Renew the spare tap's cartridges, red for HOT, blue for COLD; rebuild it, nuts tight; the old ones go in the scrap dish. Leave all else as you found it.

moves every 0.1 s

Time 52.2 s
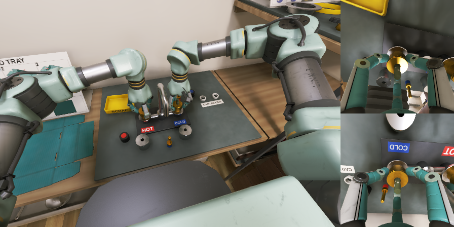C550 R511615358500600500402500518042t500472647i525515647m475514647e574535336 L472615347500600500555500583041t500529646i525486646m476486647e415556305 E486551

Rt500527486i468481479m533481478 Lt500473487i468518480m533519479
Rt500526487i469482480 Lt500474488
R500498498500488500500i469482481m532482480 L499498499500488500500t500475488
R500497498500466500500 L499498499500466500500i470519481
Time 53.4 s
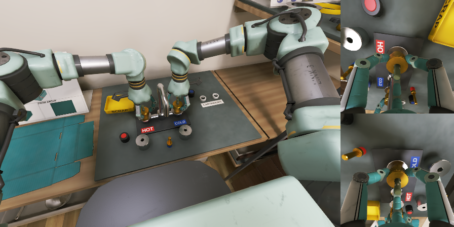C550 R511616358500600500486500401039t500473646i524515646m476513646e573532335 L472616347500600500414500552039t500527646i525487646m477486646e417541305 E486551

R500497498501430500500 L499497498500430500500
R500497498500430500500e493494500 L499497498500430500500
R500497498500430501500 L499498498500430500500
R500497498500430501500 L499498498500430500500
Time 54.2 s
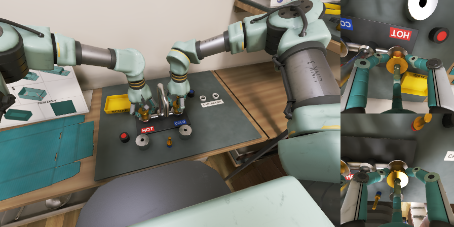C550 R510615358500600500599500485039t500473646i524514646m476513646e571528335 L472615347500600500448500415039t500528646i524487646m477486646e424526304 E486551

L500498498501484500500
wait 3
Rm533483479
hold
L500497498
hold
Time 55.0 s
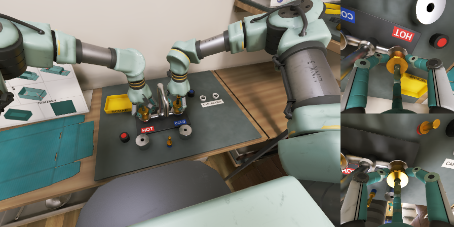C550 R511615358500600500600500494039t500473646i524514646m476514646e571528335 L472615347500600500455500411039t500528646i524487646m477486646e425524304 E486551

hold
Rt500513495i483490493m518490492 Lt500487495i483509492m516512492
Rt500499500i499500500m501500500 Lt500499500i499500500m501500500
Rt500499500i501501500m499501500 Lt500501500i501499500m499499500
R500498499t500498500i502501500m498501500 Lt500502500i502499500m498499500
Rt500497500i503502500m498502500 Lt500503500i503499500m498499500
Rt500496500i504502500m496503500 Lt500503500i502499500
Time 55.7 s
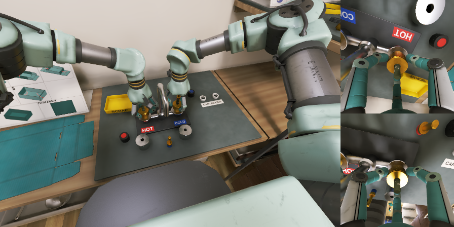C550 R511615358500600500600500493046t500470646i526516646m473515647e571528335 L472615347500600500455500411046t500531646i527485646m473484647e425524304 E486551

R500499498t500496500 Li502499500m499499500
Lm498499500
Lt500501500i501499500m497499499
Lt500501500i501499500
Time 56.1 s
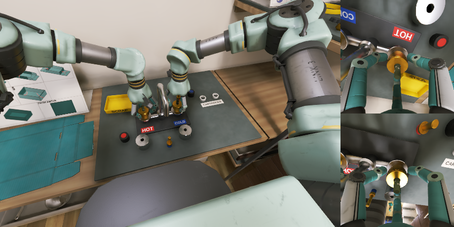C550 R511615358500600500600500493053t500466646i529517646m470518647e571528335 L472615347500600500455500411050t500533646i529484646m472483647e425524304 E486551

R500499498500512500500 L499499498500512500500t500502500i501499500
R500499498500534500500 L499499498500534500500m499500500
R500499498500554500500e498502501 L499499498500554500500
R499498499500566499500 L500499499500565500500
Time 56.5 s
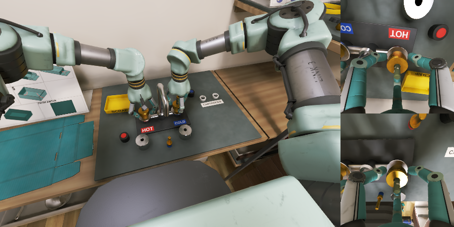C550 R511615358500600500593500464053t500466646i529517646m470518647e571528335 L472615347500600500430500428053t500535646i530483646m470483646e423527304 E486551

R499498499500569499500 L499499499500569500500
R499498499500570499500 L499499499500570500500
R500499498500570500500 L499499498500570500500e492524502
R500499498500570500500 L500498498500569500500
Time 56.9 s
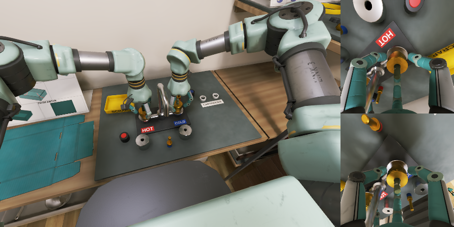C550 R511615358500600500539500408053t500466646i529517646m470518647e572529335 L472615347500600500400500501053t500535646i530483646m470483646e419536305 E486551

R500499498500570500500 L500498498500570500500
R500499499500570499500 L500498499500570500500
R499498499500570499500 L499499499500570500500
R499498499500570499500 L499499499501569500500
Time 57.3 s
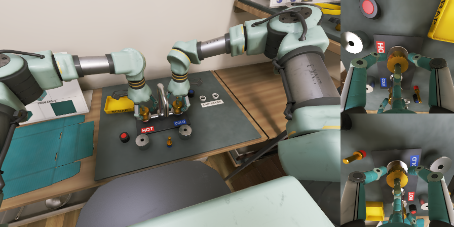C550 R511615358500600500459500409053t500466646i529517646m470518647e572531335 L472615347500600499432500573053t500535646i530483646m470483646e416543305 E486551

R499499498500570500500 L499499498501570500500
R500499498500570500500 L500499498500570500500
R500499498500570500500 L500499498500570500500
R500498499500570499500e500506501 L500499499500569500500
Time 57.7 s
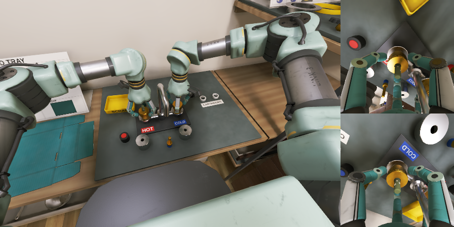C550 R511615358500600500409500458053t500466646i529517646m470518647e574534336 L472615347500600500497500600053t500535646i530483646m470483646e415551305 E486551

R500498499500558500500 L500499499500557500500
R499498499500536500500 L499499499500536500500
hold
hold
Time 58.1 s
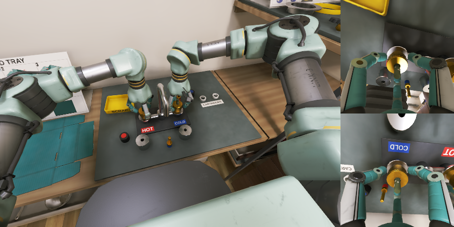C550 R511615358500600500402500518053t500466646i529517646m470518647e574535336 L472615347500600500555500584053t500535646i530483646m470483646e415556305 E486551

hold
hold
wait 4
Rt500504500i496497500m505497499 Lt500496500i496502500m504502500
hold
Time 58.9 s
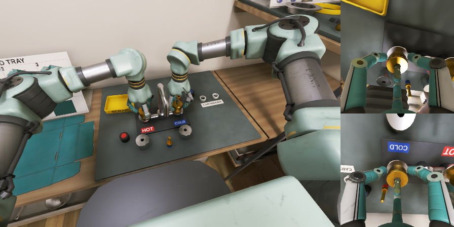C550 R510615358500600500402500518049t500468646i528516646m472516647e574535336 L472615347500600500555500583049t500533646i528484646m471484646e415556305 E486551

Rt500504500
Rt500504500i496498500m504498500 Lt500496500i496502500m503502500
Rt500504500i496498500m503498500 Li496502500m503502500
Rt500502500i500501500m501499500 Lt500501500i500499500m503502500
Rt500509497i488493495m512493495 Lt500496499i494503498m505503498
Rt500519492i476486488m524486488 Lt500485495i481511492m517510493
Rt500526487i468481480m532481480 Lt500476490i470517483m528516484
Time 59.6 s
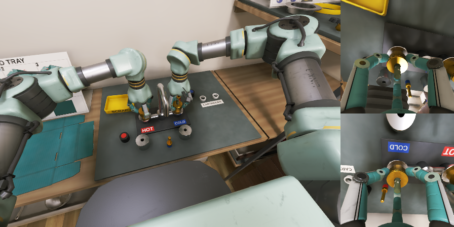C550 R511615358500600500402500518039t500473646i524514646m476514646e574535336 L472615347500600500555500583041t500529646i525486646m476486646e415556305 E486551

Lt500474488i468518480m531518481
R500498499500488500500m530483481 L500499499500488500500
R500498499500466500500 L500498499500466500500
R500498499500446500500 L500498498501446500500
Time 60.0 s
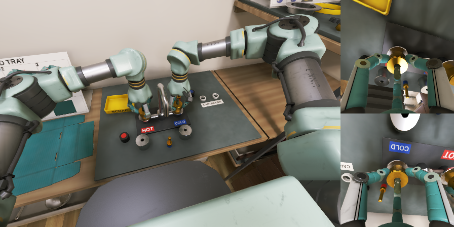C550 R511615358500600500401500512038t500473646i523514646m477514646e574535336 L472615347500600500550500587039t500527646i523486646m476486646e415555305 E486551

R500498499500435500500 L500498498501435500500
R500498498500431500500 L499498498501431500500
R500498498501430501500e493492500 L499498499500430500500
R500498498501430501500 L499498499500430500500
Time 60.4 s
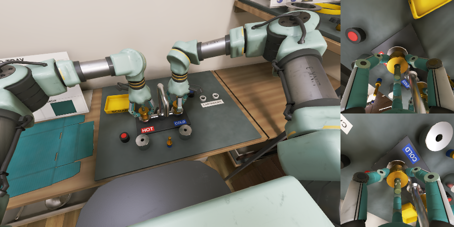C550 R511615358500600500418500442038t500473645i523514646m477514646e573533335 L472615347500600500479500598039t500528646i523486646m476487646e416548305 E486551

R500498498501430500500 L500498499500430500500
R500498498500430500500 L500498499500430500500
R500498498500430500500 L499498499500430500500e508476500
R500498499500430500500 L499498499500430500500
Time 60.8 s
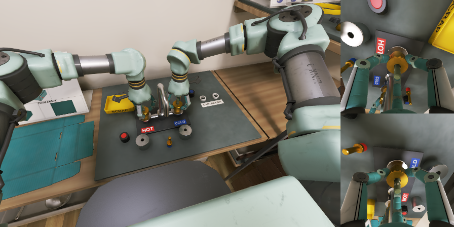C550 R511615358500600500496500400038t500473646i523514646m476513646e572530335 L472615347500600500410500543039t500527646i523486646m476486646e417540305 E486551

R500498498501430501500 L499498499500430500500
R500498498500430501500 L499498498500430500500
R500498498500430501500 L499498498500430500500
R500498499500430500500 L499498498500430500500
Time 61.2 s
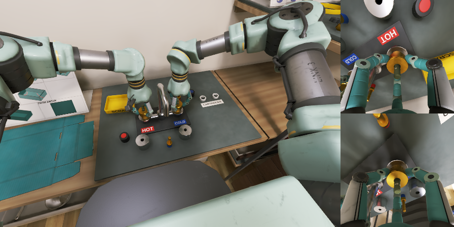C550 R511615358500600500570500428038t500473646i523514646m476513646e571529335 L472615347500600500407500463039t500527646i523486646m476486646e420532304 E486551

R500498498501430500500 L499498498500430500500e516477499
R500498498501442500500i471481481m531484480 L499498499500442501500
R500498498500463500500 L499498499500464501500
hold
